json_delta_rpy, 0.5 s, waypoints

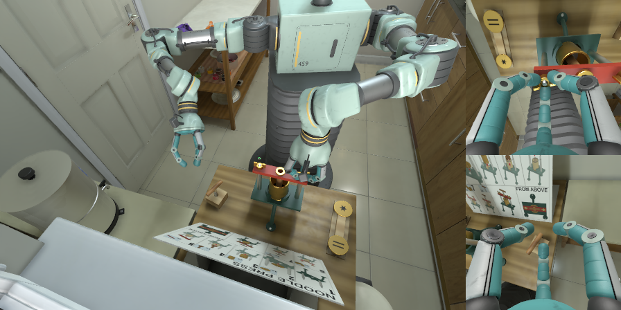R 485 -411 218, 76 9 -64, -36 -76 -53, 33, tips 0 -24 147, 21 12 146, -21 12 146. L 540 -83 236, 0 0 -100, 20 -98 0, 14, tips 0 15 146, 8 -9 144, -16 -6 147. Base. Camera 904 -208 774, -62 -11 -77, -7 99 -8

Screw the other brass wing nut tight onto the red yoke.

{"right": {"position": {"x": -1.1, "y": -0.2, "z": 0.6}, "rotation": {"roll": 0.0, "pitch": -0.1, "yaw": 0.0}, "index": {"index_x": -0.1, "index_y": 0.0, "index_z": 0.1}, "middle": {"middle_x": -0.5, "middle_y": 0.2, "middle_z": -0.3}}, "left": {"position": {"x": 2.0, "y": -1.9, "z": 1.0}, "rotation": {"roll": 0.4, "pitch": -0.2, "yaw": -27.5}, "grip": 0.00, "thumb": {"thumb_x": 0.0, "thumb_y": -10.4, "thumb_z": -5.2}, "index": {"index_x": -8.9, "index_y": 8.6, "index_z": -6.3}, "middle": {"middle_x": 18.8, "middle_y": 7.5, "middle_z": -9.5}}, "base": {"forward": -0.4, "left": 0.5, "turn_left": 0.0}}
